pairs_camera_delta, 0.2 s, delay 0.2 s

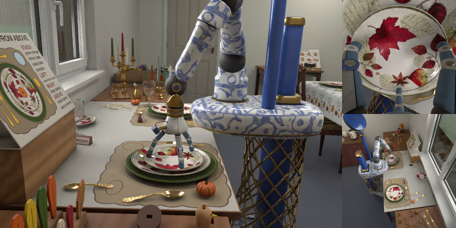R 12 148 1090, -2 97 26, -24 -25 94, 142, tips 0 -91 142, 79 46 142, -79 46 142. Base. Camera 457, 2 -97 -25

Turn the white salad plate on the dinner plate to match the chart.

position x=+0 y=+4 z=+1 rotation rx=+0.1 ry=-10.3 rz=-2.6 thumb thumb_x=+0 thumb_y=+0 thumb_z=+0 index index_x=+0 index_y=-1 index_z=+0 middle middle_x=-1 middle_y=+1 middle_z=+0 | base forward=+0 left=+0 turn_left=+0.0
